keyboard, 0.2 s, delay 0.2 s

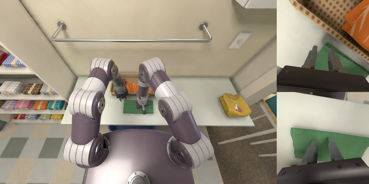R 28 825 367, 0 100 -1, -95 0 -31, 33. L -128 814 453, 0 100 0, 91 0 41, 33. Base. Head 0 57. Camera 874, 0 84 54, 100 0 0

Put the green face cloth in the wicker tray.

R> a10 f4 s7 e8 L> e7
